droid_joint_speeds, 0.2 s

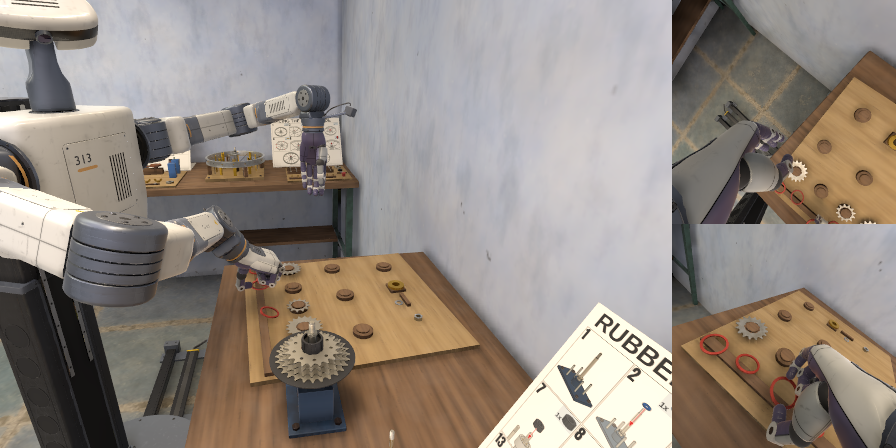R joints 85 16 -109 117 40 -53 84, 389 114 47, -13 16 -98, 76 65 0, 23, tips 17 21 106, 17 73 107, 6 44 66, -10 41 60, -21 41 54. L joints 97 77 -82 106 100 -100 131, 470 363 239, 12 -67 -74, 13 -72 68, 31, tips 24 -57 117, 21 -103 125, 4 -103 125, -12 -104 122, -28 -102 103. Torso joints 681. Base. Camera 734 -654 526, -19 91 -36, 98 21 0

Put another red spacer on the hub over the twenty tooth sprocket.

[0.28, 0.41, 0.02, 0.09, 0.41, 0.24, -0.38, 0.92, 0.000, 0.000, 0.000, 0.000, 0.000, 0.000, 0.000, 0.000, 0.000, 0.000, 0.000, 0.000, 0.000, 0.000, 0.000, 0.00, 0.01, 0.00, 0.00, 0.00, 0.00, -0.01, 0.68, 0.000, 0.000, 0.000, 0.000, 0.000, 0.000, 0.000, 0.000, 0.000, 0.000, 0.000, 0.000, 0.000, 0.000, 0.000, 0.001, 0.000, 0.000, 0.00]
